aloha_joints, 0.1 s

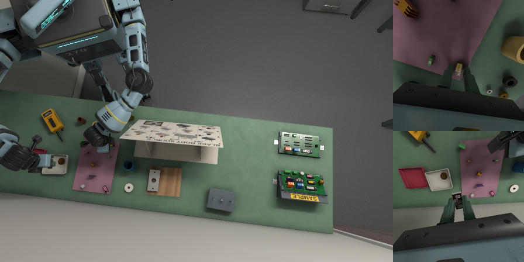R joints 122 37 -97 75 -81 94 -128, 581 -269 229, 0 -1 -100, 26 97 -1, 18. L joints 102 -4 -102 60 -90 77 -40, 522 -58 28, 0 0 -100, -97 26 0, 25. Torso joints 465. Base. Camera 869 298 1302, -22 7 -97, 30 95 0
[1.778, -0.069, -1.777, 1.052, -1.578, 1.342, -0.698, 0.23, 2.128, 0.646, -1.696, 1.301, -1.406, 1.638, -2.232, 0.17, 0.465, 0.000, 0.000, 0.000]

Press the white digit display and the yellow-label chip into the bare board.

[1.776, -0.069, -1.779, 1.052, -1.581, 1.339, -0.697, 0.23, 2.128, 0.646, -1.696, 1.301, -1.406, 1.638, -2.232, 0.00, 0.465, 0.000, 0.000, 0.000]
